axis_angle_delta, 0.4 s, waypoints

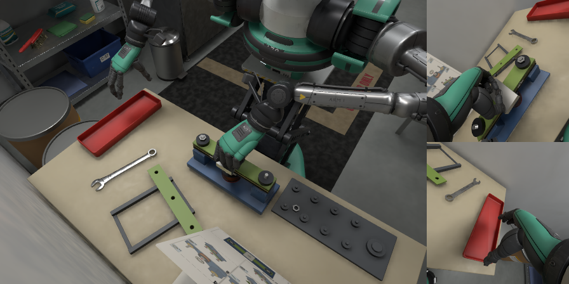R 404 -341 956, 0 2 -100, 98 -19 -1, 96, tips 15 -12 123, 21 106 124, 4 106 125, -13 107 122, -28 104 102. L 447 78 953, -1 0 -100, -90 44 1, 6, tips 17 -30 106, 18 -58 108, 6 -44 73, -10 -40 65, -21 -39 59. Base. Camera 772 282 1542, -46 -38 -80, -60 80 -3

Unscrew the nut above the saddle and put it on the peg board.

right position: 0.0 0.0 0.0; rotation: -0.26 0.12 0.96 0.3
left position: -0.2 0.0 0.0; rotation: 0.01 0.00 1.00 43.1; gripper: 0.0; thumb: 0.3 -2.3 -1.2; index: 0.5 2.1 -1.6; middle: 0.0 0.0 -0.5; ring: 0.0 0.0 -0.5; little: 0.1 0.0 -0.3
base: 0.0 0.0 0.0
